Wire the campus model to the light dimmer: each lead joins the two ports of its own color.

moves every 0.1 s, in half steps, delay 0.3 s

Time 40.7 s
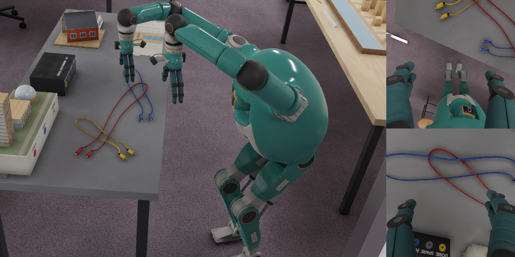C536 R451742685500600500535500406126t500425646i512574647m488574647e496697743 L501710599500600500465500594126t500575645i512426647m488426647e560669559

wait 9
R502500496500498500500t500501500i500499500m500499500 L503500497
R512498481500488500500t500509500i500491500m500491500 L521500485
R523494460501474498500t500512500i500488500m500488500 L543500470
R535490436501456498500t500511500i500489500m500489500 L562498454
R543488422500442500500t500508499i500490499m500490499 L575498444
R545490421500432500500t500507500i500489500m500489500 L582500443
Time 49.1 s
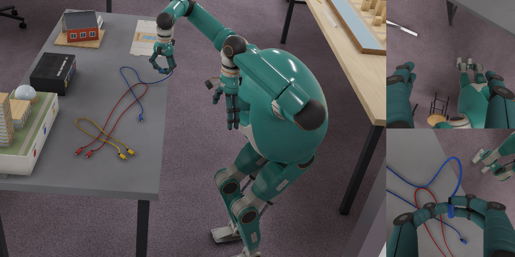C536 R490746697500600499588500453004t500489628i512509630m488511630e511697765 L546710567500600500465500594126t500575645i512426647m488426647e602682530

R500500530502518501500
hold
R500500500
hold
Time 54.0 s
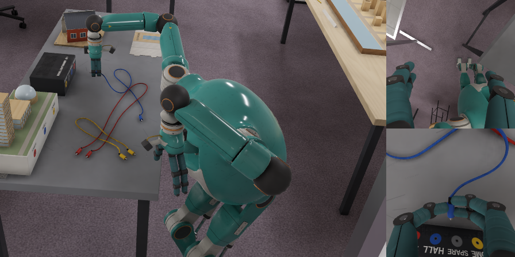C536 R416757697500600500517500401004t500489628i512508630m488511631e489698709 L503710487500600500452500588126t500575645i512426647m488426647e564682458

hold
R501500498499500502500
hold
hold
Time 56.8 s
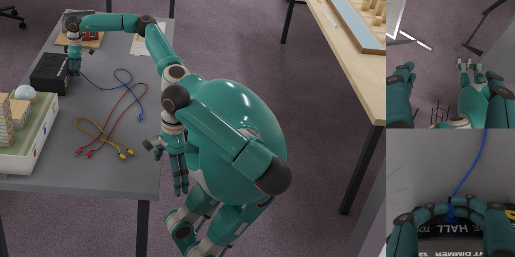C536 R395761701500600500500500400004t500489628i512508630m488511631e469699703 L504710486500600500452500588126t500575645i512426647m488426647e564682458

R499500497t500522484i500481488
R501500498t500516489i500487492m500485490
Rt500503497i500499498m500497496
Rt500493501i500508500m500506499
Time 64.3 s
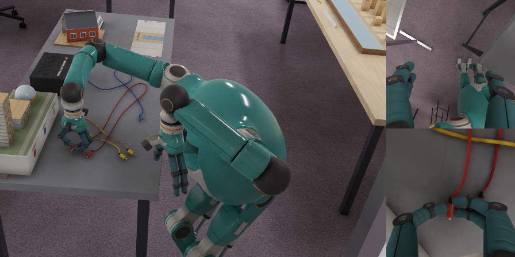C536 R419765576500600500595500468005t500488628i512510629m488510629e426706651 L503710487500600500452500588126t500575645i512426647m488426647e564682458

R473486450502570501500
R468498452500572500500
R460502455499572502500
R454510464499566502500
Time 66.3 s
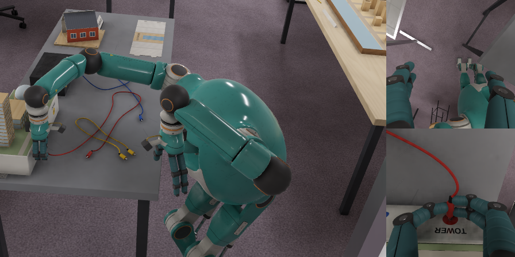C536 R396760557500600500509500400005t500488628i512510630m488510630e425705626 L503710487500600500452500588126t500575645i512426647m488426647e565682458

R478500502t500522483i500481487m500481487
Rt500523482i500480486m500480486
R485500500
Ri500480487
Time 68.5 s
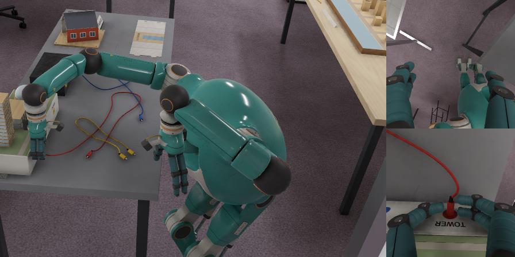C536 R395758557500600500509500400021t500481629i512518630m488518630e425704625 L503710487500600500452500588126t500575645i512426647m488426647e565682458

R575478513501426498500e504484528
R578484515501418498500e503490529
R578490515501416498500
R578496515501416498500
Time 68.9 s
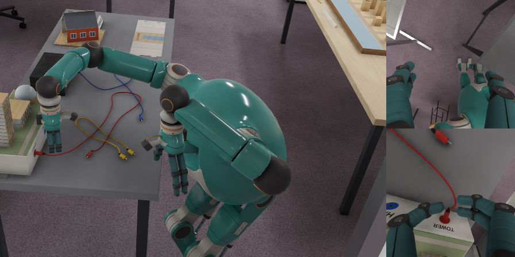C536 R408751558499600500541500409021t500481629i512518630m488518630e426699631 L503710487500600500452500588126t500575645i512426647m488426647e564682458

R577500517501416498500
R577504517501416498500
R577508517499416497500
R577512517499416497500
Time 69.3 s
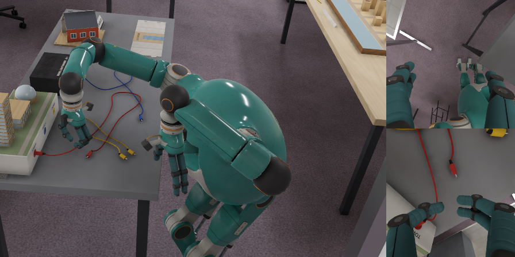C536 R425748562500600500587500450021t500481629i512518630m488518630e426698636 L503710487500600500452500588126t500575645i512426647m488426647e564682458

R577514517500414500500e499502502
R577516517500416500500
R577518517501424498500
R574520515501430498500
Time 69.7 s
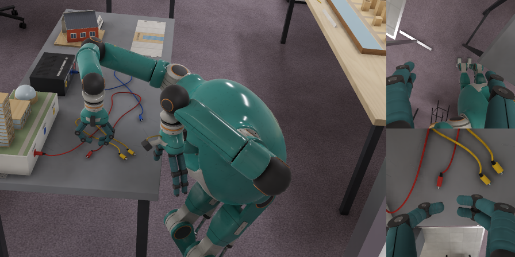C536 R441750565500600500599500511021t500481629i512518630m488518630e426700638 L503710487500600500452500588126t500575645i512426647m488426647e564682458

R557518513501446498500
R542514509501462498500
R522508505500480500500
hold
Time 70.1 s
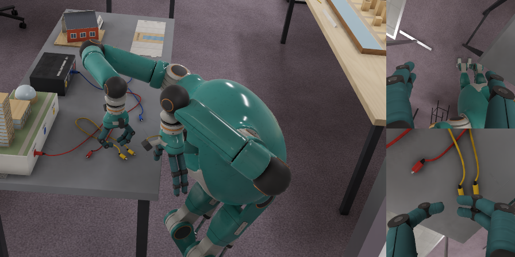C536 R458754569500600500577500564021t500481629i512518630m488518630e426701636 L503710487500600500452500588126t500575645i512426647m488426647e564682458

hold
hold
R493516506501504498500
R488534513500506500500
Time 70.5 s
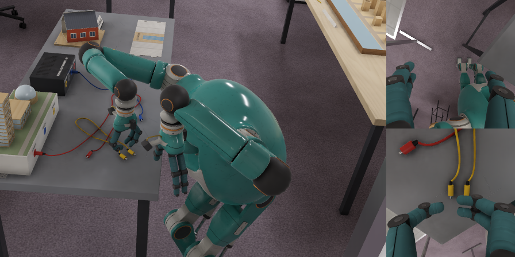C536 R464756570499600500564500577021t500481629i512518630m488518630e425702634 L503710487500600500452500588126t500575645i512426647m488426647e564682458

R488544514500506500500
R490544509500506500500e496516516
R494538504500506500500
R496528498
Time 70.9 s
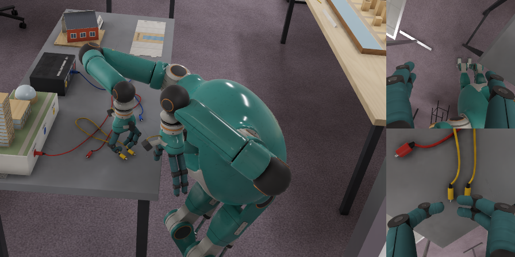C536 R463759571500600500565500576021t500481629i512518630m488518630e425704636 L503710486500600500452500588126t500575645i512426647m488426647e564682458

R492518492
R486508486
R485504483
R485504483
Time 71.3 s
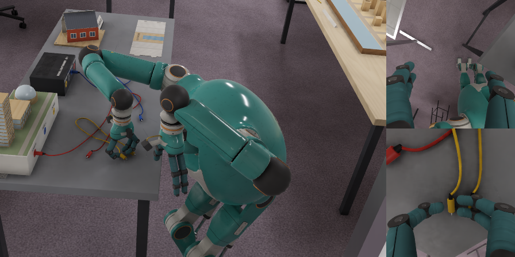C536 R461767572500600500568500573021t500481629i512518630m488518630e424708637 L503710486500600500452500588126t500575645i512426647m488426647e564683458

R489508489
R494512493
hold
hold
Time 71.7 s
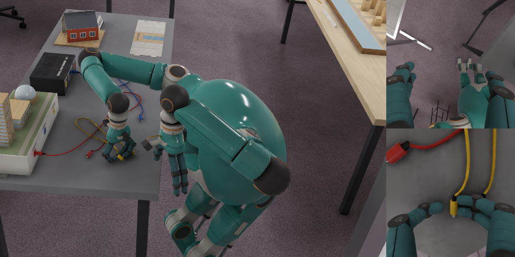C536 R458769569500600500568500573020t500481629i512518630m488518630e424709636 L503710487500600500452500588126t500575645i512426647m488426647e564683458

R500504500t500504501i500496501m500496501
Rt500505501
Ri500495500m500495500
Rt500504500i500495500m500495500
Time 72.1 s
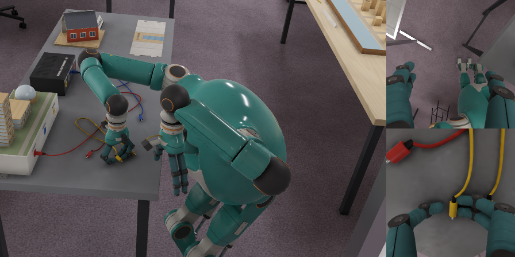C536 R457770568500600500568500573020t500481629i512518630m488518630e424710635 L503710487500600500452500588126t500575645i512426647m488426647e564682458

Rt500503500i500495500m500495500
Rt500498500i500495500m500495500
Rt500500499i500499499m500499499
Rt500506496i500495497m500495497
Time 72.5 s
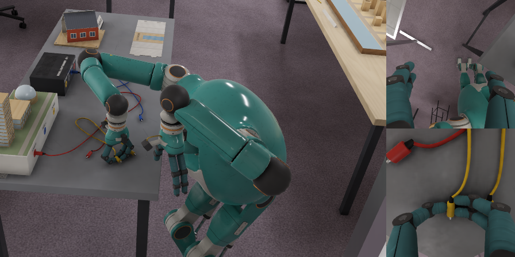C536 R457770568500600500568500573010t500486629i512513630m488513630e424710635 L503710487500600500452500588126t500575645i512426647m488426647e564683458

Rt500512494i500492496m500492496
Rt500513493i500490495m500490495
Rt500511494
Rt500511494
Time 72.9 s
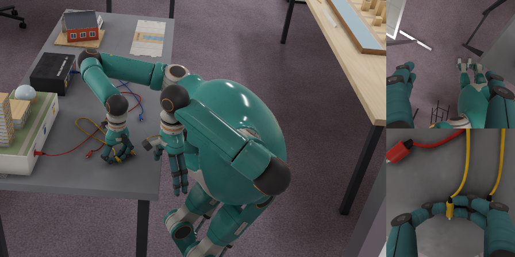C536 R457770568500600500568500573008t500486628i512511629m488511629e424710635 L503710487500600500452500588126t500575645i512426647m488426647e564683458

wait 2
R500500500
R500486500t500517489i500486492m500485492
R497470501500502500500t500521484i500482489m500481489
R488458513500514500500t500522483i500481488m500481488
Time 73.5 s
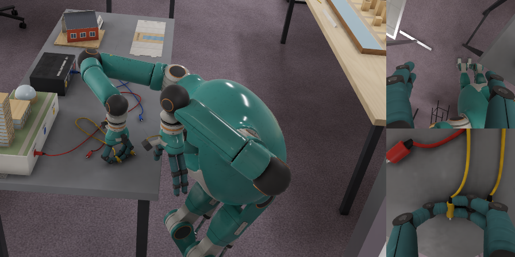C536 R457770568500600500568500573006t500488628i512510629m488511629e424710635 L503710487500600500452500588126t500575645i512426647m488426647e564683458

R478452528500528500500
R465452548500546500500m500480488
R456458566500560500500
R450466575500572500500e528474600
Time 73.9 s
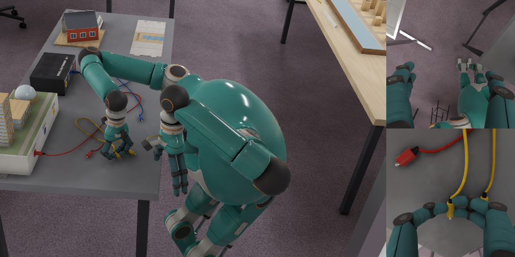C536 R456765569500600500571500570005t500488628i512510629m488510630e424707637 L503710486500600500452500588126t500575645i512426647m488426647e564683458

R449474576502578501500e533478598
R447484577502582501500e538486591
R442492578502584501500
R440496577500582500500
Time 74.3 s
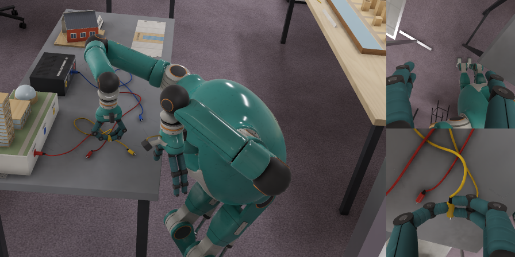C536 R447756582500600499594500535004t500489628i512510630m488510630e429702655 L503710487500600500452500588126t500575645i512426647m488426647e564682458

R438500576500582500500
R434506572502584501500
R431510567502582501500
R426514560502582501500
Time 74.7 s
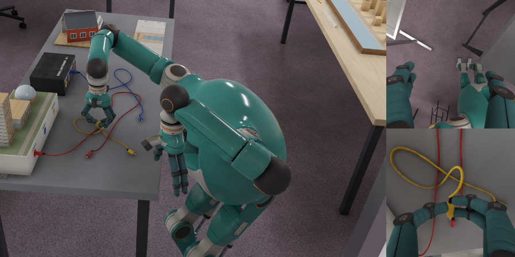C536 R435753599500600499597500474004t500489628i512510630m488510630e438700674 L503710487500600500452500588126t500575645i512426647m488426647e564682458

R421518554502582501500
R417524544500576500500
R417526533500566500500
R434522518501552503500
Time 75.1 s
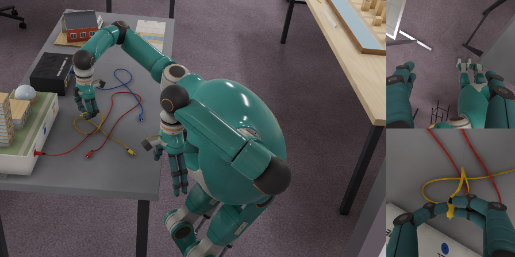C536 R420755614500600500563500422004t500489628i512510630m488510630e445701684 L503710487500600500452500588126t500575645i512426647m488426647e564682458

R456516508501538503500
R480508502502520501500
hold
R501498498499500502500
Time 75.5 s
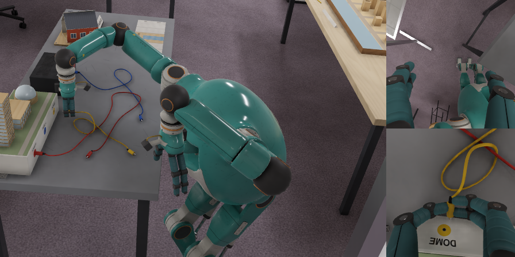C536 R404760621501600500518500402004t500489628i512510630m488510630e444703684 L503710487500600500452500588126t500575645i512426647m488426647e564682458

R500498500
hold
R498500499
R491500501e498494495
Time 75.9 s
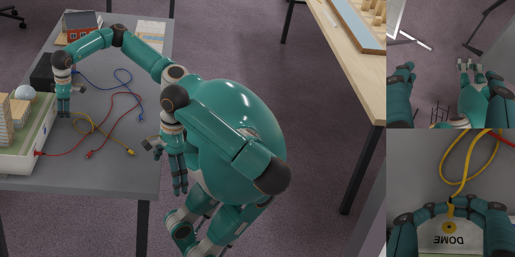C536 R401761621500600500509500400004t500489628i512510630m488510630e443703683 L503710487500600500452500588126t500575645i512426647m488426647e564682458

R482500501
R480500501
R485500500
R485500500
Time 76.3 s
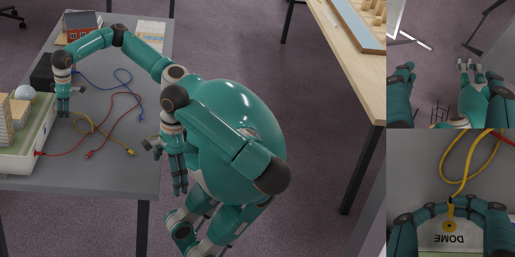C536 R400761622500600500509500400004t500489628i512510630m488510630e443703683 L503710487500600500452500588126t500575645i512426647m488426647e564682458

R485500500
R485500500
R485500500
R483500499
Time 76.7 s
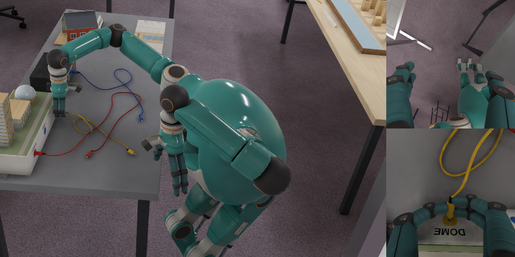C536 R397761622500600500509500400004t500489628i512510630m488510630e442703681 L503710487500600500452500588126t500575645i512426647m488426647e564682458

R480498501
R483498499
hold
R485500500499500502500
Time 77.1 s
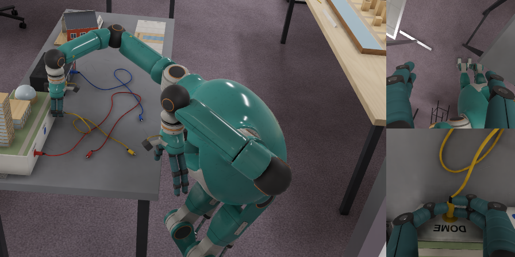C536 R395761622500600500509500400004t500489628i512510630m488510630e441703680 L504710487500600500452500588126t500575645i512426647m488426647e564682458

hold
hold
R494498500
R498498499t500522483i500480487
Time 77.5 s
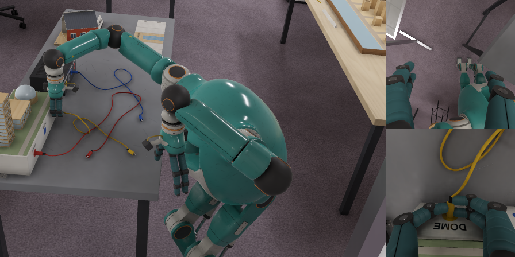C536 R394761622501600500510500400004t500489628i512510630m488510630e441703680 L504710487500600500452500588126t500575645i512426647m488426647e564682458

R500500500500500500500t500516488i500486491m500486491
Rt500503497i500498497m500498497
Rt500494501i500507500m500507500
Rt500492501i500509500m500508500
Rt500492501i500509501m500508500
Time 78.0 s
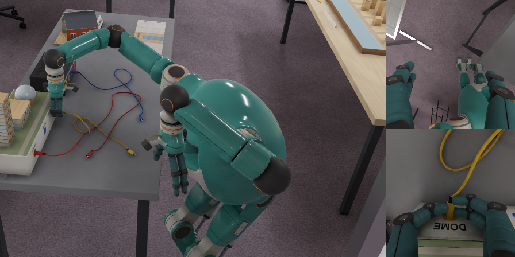C536 R394761622500600500510500400005t500488628i512510630m488510630e441703680 L503710487500600500452500588126t500575645i512426647m488426647e564682458

Rt500495501m500504501
Rt500499501i500501501
R502498501t500501500
R506486500m500499500
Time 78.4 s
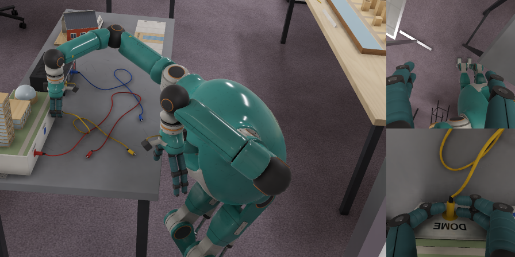C536 R394761622500600500510500400019t500482629i512517630m488517630e441703680 L503710487500600500452500588126t500575645i512426647m488426647e564682458

R515472500500498500500i500499500
R536464496500486500500
R558460489500470500500
R577462480500452500500
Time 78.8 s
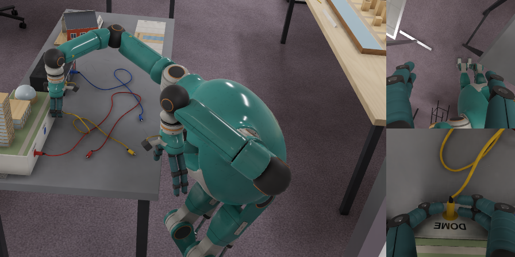C536 R395760622500600500510500400021t500481629i512518631m488519631e441703680 L503710487500600500452500588126t500575645i512426647m488426647e564682458

R585470468500438500500
R588480459501428498500
R587488451501420498500
R587494447499416497500e487490479
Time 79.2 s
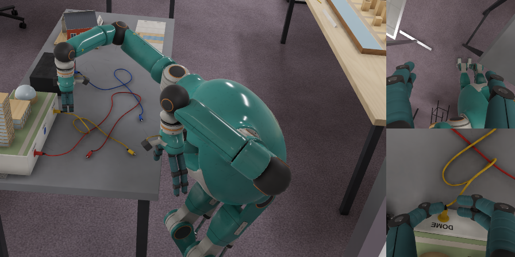C536 R406752619499600500531500405020t500481629i512518631m488518631e444701684 L503710487500600500452500588126t500575645i512426647m488426647e564682458

R586498444499414497500
R584502444499416497500
R583506441501416498500
R581508440500416500500
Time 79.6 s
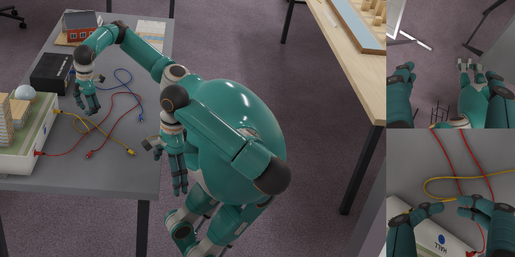C536 R425749609499600500578500438020t500481629i512518631m488518631e443699681 L503710487500600500452500588126t500575645i512426647m488426647e564682458

R581512440498416499500e464498429
R579514439499416497500e464498420
R577516439499418497500e465502406
R578518437499424497500
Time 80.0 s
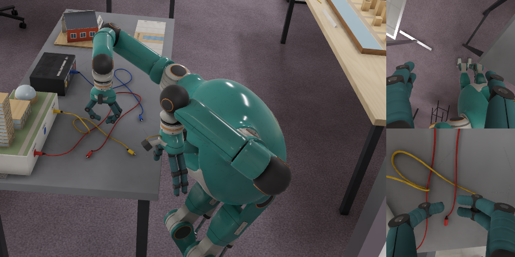C536 R443750597499600500600501496020t500481629i512518631m488518631e436699670 L503710487500600500452500588126t500575645i512426647m488426647e564682458

R574520440498432499500
R563516457498446499500
R550512479500462500500
R526506494500480500500
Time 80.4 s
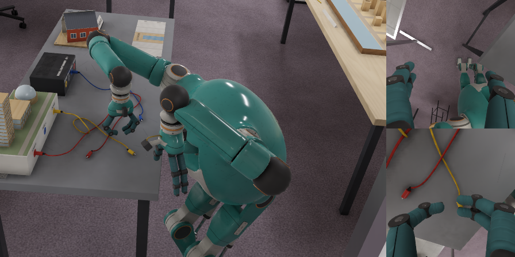C536 R460753584500600500584500554020t500481629i512518631m488518631e428699651 L503710487500600500452500588126t500575645i512426647m488426647e564682458

R509502499
hold
hold
R493518506500504500500
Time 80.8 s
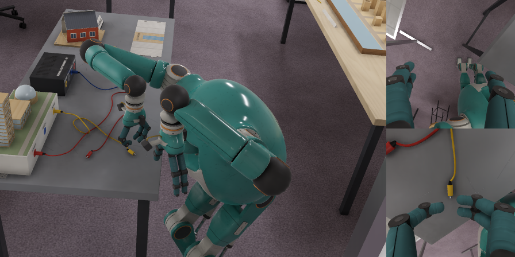C536 R471756577499600500564500577020t500481629i512518631m488518631e426700637 L503710486500600500452500588126t500575645i512426647m488426647e564682458

R486536514500506500500
R485544515500506500500
R489544511500506500500
R494540504
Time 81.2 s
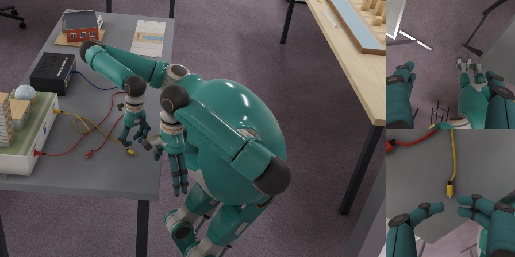C536 R471757578500600500564500577020t500481629i512518631m488518631e426701637 L503710486500600500452500588126t500575645i512426647m488426647e564682458

R496534498500502500500
R498526499e498510499
R500518500
R500508500
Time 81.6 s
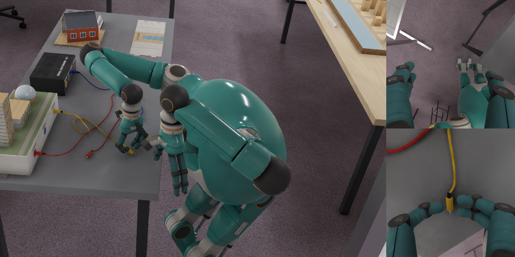C536 R468767580500600500567500574020t500481629i512518631m488518631e425707641 L503710487500600500452500588126t500575645i512426647m488426647e564682458

hold
Rt500503500i500496500m500496500
Rt500504501
Ri500496501m500496501
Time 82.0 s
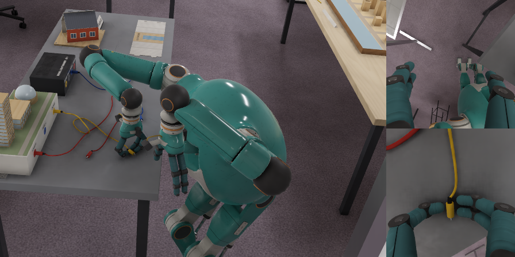C536 R468770580500600500567500574020t500481629i512518630m488518630e424708641 L503710487500600500452500588126t500575645i512426647m488426647e564682458

Rt500503501i500496501m500496501
Rt500503501i500496501m500496501
Rt500503500i500495500m500495500
Rt500498500i500495500m500501500
Rt500499500i500499500m500499500
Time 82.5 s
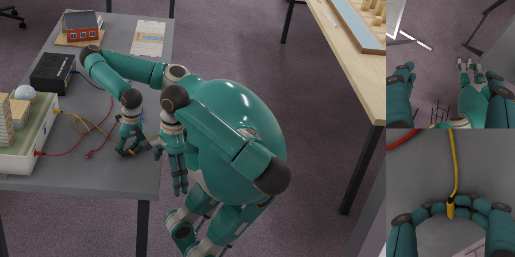C536 R468770580500600500567500574012t500485629i512514630m488514630e424708641 L503710487500600500452500588126t500575645i512426647m488426647e564682458

Rt500504497i500497498m500496498
Rt500510495i500493496m500492496
Rt500513493i500491495m500490495
hold
